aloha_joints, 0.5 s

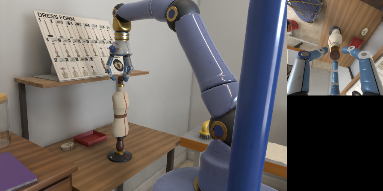R joints 4 31 6 60 -3 89 -6, 586 -8 356, 0 0 -100, 99 11 0, 43, tips 0 -29 147, 25 14 146, -26 15 146. Torso joints 464. Base. Camera -236 502 492, 78 -59 -21, -60 -80 4
[0.069, 0.534, 0.097, 1.053, -0.052, 1.557, -0.096, 0.30, 0.000, -0.029, 0.147, 0.025, 0.014, 0.146, -0.026, 0.015, 0.146, 0.464, 0.000, 0.000, 0.000]

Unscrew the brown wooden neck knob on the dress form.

[-0.054, 0.535, -0.113, 1.049, 0.050, 1.560, 0.977, 0.30, 0.000, -0.029, 0.146, 0.025, 0.014, 0.146, -0.025, 0.015, 0.146, 0.464, 0.000, 0.000, 0.000]
